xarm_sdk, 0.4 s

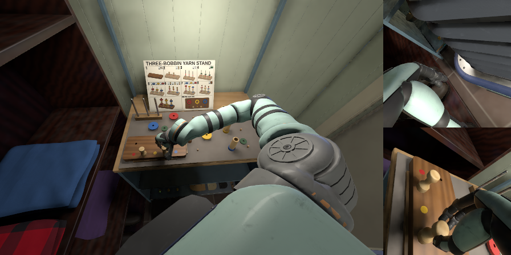R 397 -139 911, 0 0 -100, 94 33 0, 17, tips 10 24 104, 19 55 105, 3 53 105. L 39 246 467, -25 13 -96, -85 44 28, 81, tips 13 10 103, 18 -89 104, 3 -90 105. Base. Head -36 48. Camera 86 -47 1435, 50 -39 -77, -58 -81 4
right.set_servo_cartesian([396.9, -138.7, 910.9, -179.9, -0.3, 109.3])
right.set_gripper_position(179)
right.move_thumb(9.9, 24.3, 103.8)
right.move_index(19.0, 54.5, 104.7)
right.move_middle(3.3, 53.1, 104.7)
left.set_servo_cartesian([39.3, 246.4, 466.5, 163.5, -0.1, -117.5])
left.set_gripper_position(850)
left.move_thumb(12.7, 10.4, 103.3)
left.move_index(17.8, -89.0, 104.3)
left.move_middle(3.4, -89.5, 105.2)
base.move(0.0, 0.0, 0.0)
head.move(-35.6, 47.9)

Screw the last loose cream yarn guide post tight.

right.set_servo_cartesian([397.0, -138.1, 911.4, -180.2, -0.1, 86.4])
right.set_gripper_position(0)
right.move_thumb(17.6, 50.6, 92.6)
right.move_index(17.1, 37.0, 98.6)
right.move_middle(4.1, 43.3, 100.8)
left.set_servo_cartesian([39.1, 246.5, 466.5, 163.5, -0.1, -117.5])
left.move_thumb(12.7, 10.3, 103.3)
base.move(0.1, 0.0, 0.0)
